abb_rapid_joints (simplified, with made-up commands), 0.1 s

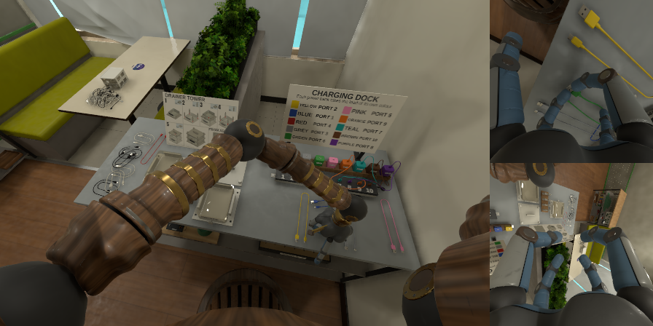R joints 48 101 -49 91 131 -91 17, 621 -128 810, 0 71 -71, 71 50 50, 56, tips 0 -38 179, 38 0 179, 0 38 178, -38 0 179. L joints -28 78 -119 79 82 -60 -3, 352 -346 21, 0 0 -100, 43 90 0, 8, tips 0 13 163, 118 0 176, 0 -15 164, -117 0 177. Torso joints 511. Base. Head 0 54. Camera 111 -5 886, 58 0 -81, 0 -100 0
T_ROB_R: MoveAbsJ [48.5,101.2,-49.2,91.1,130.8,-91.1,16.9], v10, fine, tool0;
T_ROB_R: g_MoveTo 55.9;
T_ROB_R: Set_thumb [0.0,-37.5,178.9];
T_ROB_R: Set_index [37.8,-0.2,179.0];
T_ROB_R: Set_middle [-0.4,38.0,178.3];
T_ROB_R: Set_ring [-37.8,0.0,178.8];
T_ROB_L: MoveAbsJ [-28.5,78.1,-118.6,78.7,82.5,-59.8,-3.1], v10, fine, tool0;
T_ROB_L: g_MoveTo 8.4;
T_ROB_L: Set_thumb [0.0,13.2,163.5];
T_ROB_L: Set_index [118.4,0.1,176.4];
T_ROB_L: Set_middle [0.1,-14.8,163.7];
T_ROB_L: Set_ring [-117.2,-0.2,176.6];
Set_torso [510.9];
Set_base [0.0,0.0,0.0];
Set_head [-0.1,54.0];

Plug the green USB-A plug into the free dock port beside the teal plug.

T_ROB_R: MoveAbsJ [48.5,101.2,-49.2,91.1,130.8,-91.0,16.9], v10, fine, tool0;
T_ROB_R: g_MoveTo 56.1;
T_ROB_R: Set_thumb [0.0,-38.3,179.5];
T_ROB_R: Set_index [38.2,-0.2,178.4];
T_ROB_R: Set_ring [-37.5,0.0,179.4];
T_ROB_L: MoveAbsJ [-28.2,80.1,-118.7,80.5,83.7,-60.1,-2.4], v100, fine, tool0;
T_ROB_L: g_MoveTo 0.0;
T_ROB_L: Set_thumb [0.0,7.6,159.5];
T_ROB_L: Set_index [118.3,0.1,176.5];
T_ROB_L: Set_middle [0.0,-6.3,158.0];
T_ROB_L: Set_ring [-117.3,-0.2,176.6];
